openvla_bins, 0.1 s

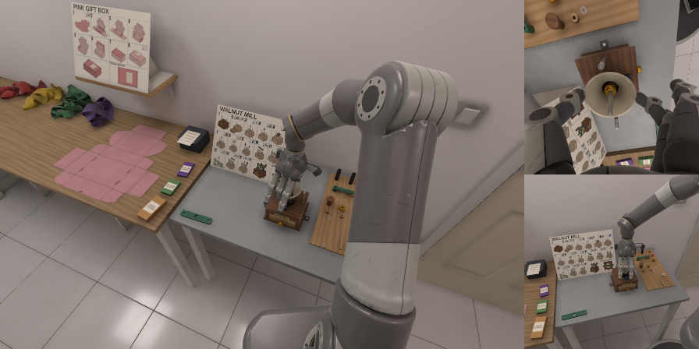R 103 47 939, -1 67 74, -60 59 -54, 86, tips 0 -59 176, 30 104 172, 0 51 178, -30 105 172. Base. Camera 900, 0 -67 -74

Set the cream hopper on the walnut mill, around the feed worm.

128 130 131 128 128 128 119 128 128 128 128 128 128 128 128 128 128 128 128 128 128 128
